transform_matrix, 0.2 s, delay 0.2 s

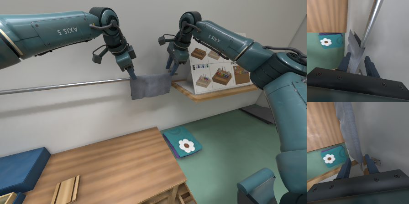R 597 -300 462, 46 6 -88, 89 1 46, 42. L 590 -104 464, 44 -37 -82, 88 0 47, 42. Base. Head -20 30. Camera 114 -31 584, 81 -30 -50, -34 -94 0
right matrix: -0.039 0.886 0.462 0.597 0.998 0.013 0.060 -0.300 0.047 0.463 -0.885 0.462; gripper: 0.042
left matrix: 0.171 0.884 0.436 0.590 0.928 0.004 -0.372 -0.104 -0.330 0.468 -0.820 0.464; gripper: 0.042
base: 0.000 0.000 0.000
head: -0.350 0.523

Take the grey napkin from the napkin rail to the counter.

right matrix: -0.038 0.885 0.464 0.603 0.998 0.013 0.059 -0.300 0.046 0.465 -0.884 0.460
left matrix: 0.163 0.883 0.439 0.598 0.930 0.011 -0.368 -0.104 -0.330 0.468 -0.819 0.462
